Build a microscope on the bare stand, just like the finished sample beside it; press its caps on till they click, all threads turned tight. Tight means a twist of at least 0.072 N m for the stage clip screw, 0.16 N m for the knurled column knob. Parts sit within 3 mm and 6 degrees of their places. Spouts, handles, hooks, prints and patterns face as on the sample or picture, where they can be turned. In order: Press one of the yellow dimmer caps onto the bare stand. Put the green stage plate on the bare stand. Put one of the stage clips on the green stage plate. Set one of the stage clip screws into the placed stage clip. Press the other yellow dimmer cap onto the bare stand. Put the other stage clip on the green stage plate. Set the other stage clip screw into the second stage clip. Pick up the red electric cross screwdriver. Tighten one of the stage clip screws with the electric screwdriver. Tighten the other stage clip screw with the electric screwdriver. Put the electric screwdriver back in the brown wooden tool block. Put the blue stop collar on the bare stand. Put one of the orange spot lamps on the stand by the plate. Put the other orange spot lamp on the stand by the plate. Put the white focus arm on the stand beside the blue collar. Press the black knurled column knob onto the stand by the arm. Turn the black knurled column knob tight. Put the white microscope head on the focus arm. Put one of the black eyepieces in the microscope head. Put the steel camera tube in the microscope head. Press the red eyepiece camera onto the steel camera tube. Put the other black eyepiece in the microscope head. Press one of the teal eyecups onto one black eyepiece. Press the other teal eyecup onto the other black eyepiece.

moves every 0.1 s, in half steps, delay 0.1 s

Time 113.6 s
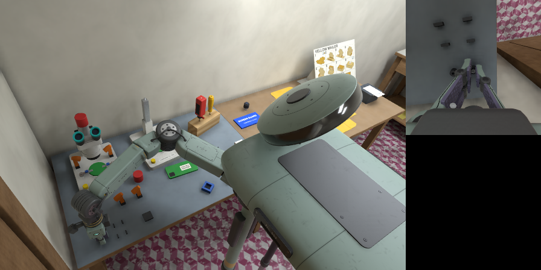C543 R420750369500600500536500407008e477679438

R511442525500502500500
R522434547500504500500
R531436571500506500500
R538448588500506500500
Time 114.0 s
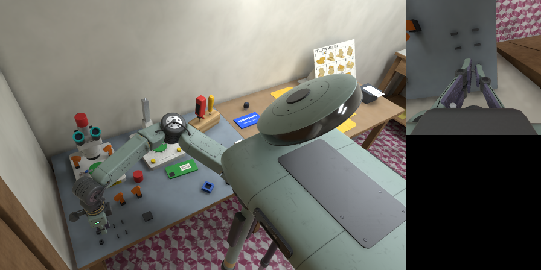C543 R424736378499600500534500406008e484671445

R542462596500506498500
R542470598500506498500e567486571
R543474602500506498500e571494571
R545478604500506498500
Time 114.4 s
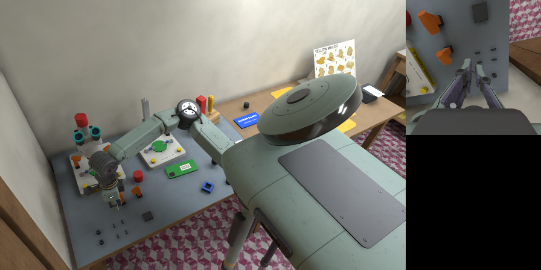C543 R431730395499600500530500405008e494667457

R543484602500508498500
R545488604500508498500
R543492604500506500500
R543494604502506500500
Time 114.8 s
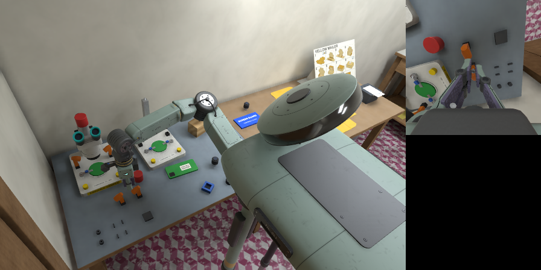C543 R441726417500600499525499403008e511666470

R543496606502506498500
R543496602500506498500
R543498604500506498500
R545500606500508500500
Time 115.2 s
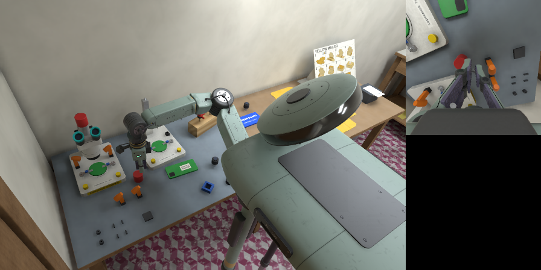C543 R450725439500600499521500402008e528667479

R543502606502508500500
R541504604502506500500
R543506604500506498500
R543508604500506498500
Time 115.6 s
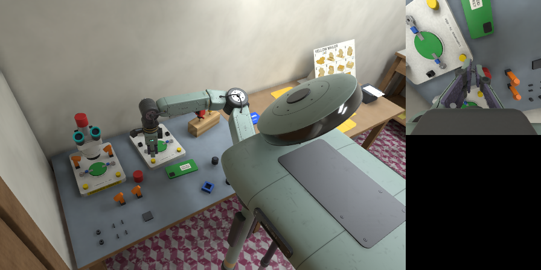C543 R459726461499600500516500401008e544669484

R543508604502508500500
R543512604502508500500
R541516602500506500500
R541524602500506500500
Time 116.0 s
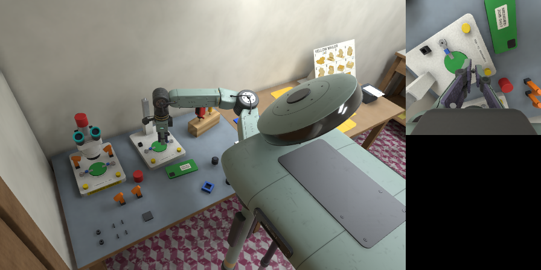C543 R468728482500600500511500401008e557672486

R538534592502506500500
R532544580
R520546551
R509540524
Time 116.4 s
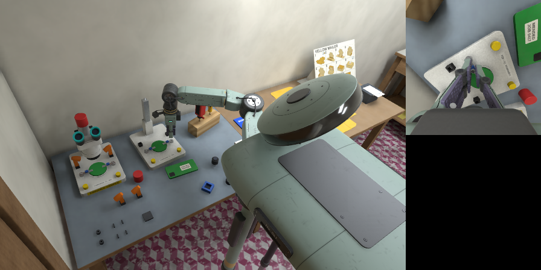C543 R475737501500600500508500400008e565679487

R502524506500502500500
hold
hold
R500498500
hold
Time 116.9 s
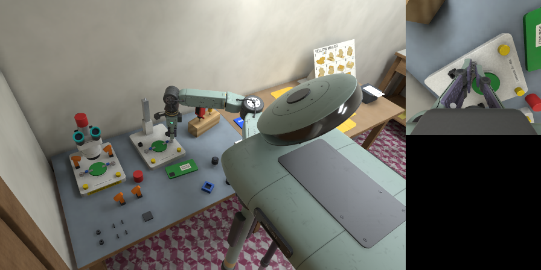C543 R476740502500600500507500400008e565680487

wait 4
R500502500
R502506500
R502510500
R502512500
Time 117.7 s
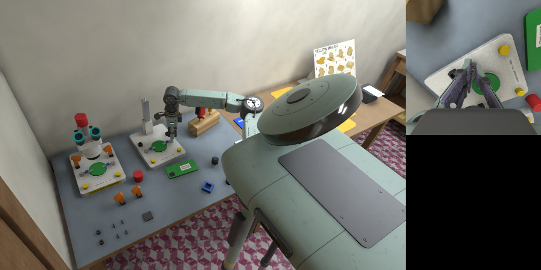C543 R476740502500600500507500400008e565680488

R500512498
R500512498
R500512500
R500512500
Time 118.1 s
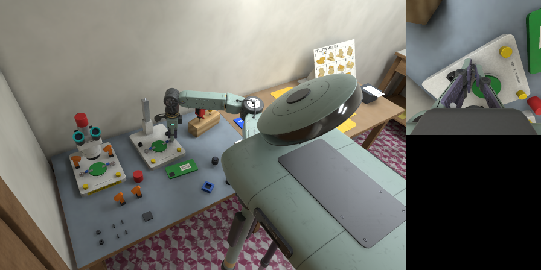C543 R476743502500600500507500400008e565682488

R500512500
R500510500
R500500500
R500498500
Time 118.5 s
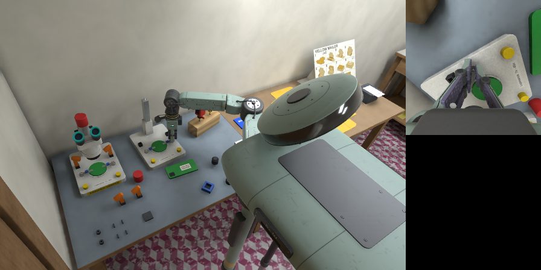C543 R476744502500600500507500400008e565682488

hold
hold
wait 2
R500498500500500500513
R500496500
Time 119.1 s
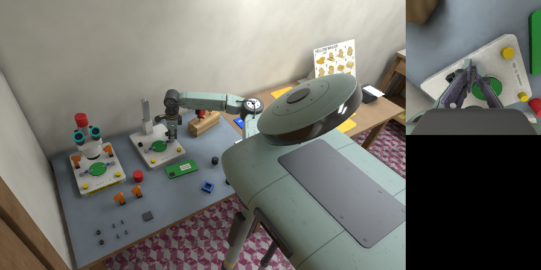C543 R476744502500600500507500400008e565682488

hold
hold
hold
hold
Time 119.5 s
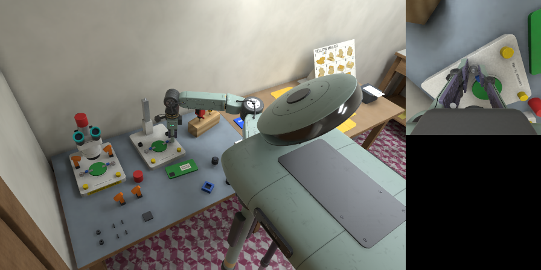C543 R476744502500600500507500400021e565682488

hold
hold
R500502500
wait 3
R500482500
R502462502500496500540
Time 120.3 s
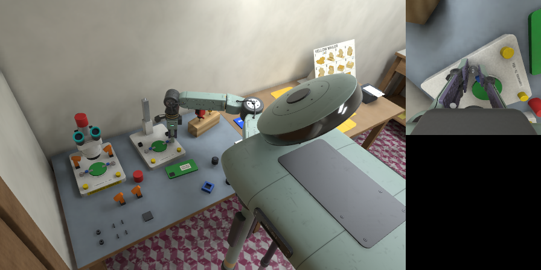C543 R476744502500600500507500400021e565682488

R508436506500490500540
R515420513500486500540
R525406523500482500539
R535408530500480498500
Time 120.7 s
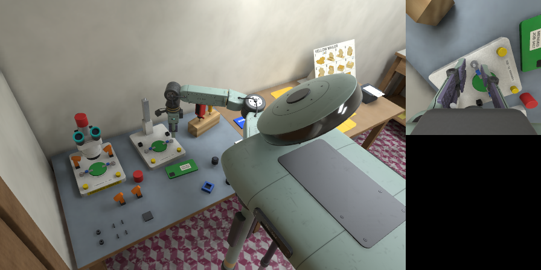C543 R477732504500600500513500401035e566677487

R541412534500478498500
R544414538500478500500
R548416540500478500500
R550416542500480500500
